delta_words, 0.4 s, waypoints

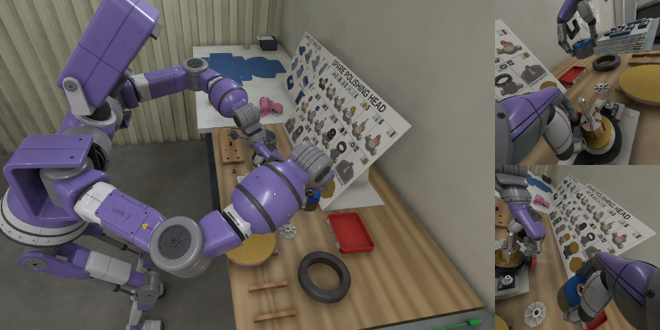R 183 549 523, 0 100 0, 58 0 81, 51, tips 15 10 124, 24 76 125, 6 76 125, -10 43 55. L 79 644 680, -9 98 -19, -90 0 43, 4, tips 18 -33 106, 18 -61 108, 6 -43 74, -10 -40 66. Base. Camera 703, 2 65 76, 100 -3 0

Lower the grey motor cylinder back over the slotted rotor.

R up 1 close 15t501519498i499491499m500491498r500500500 L up 2 away 1 tipaway 0 open 1t500500500i500500500m500500500r500500500
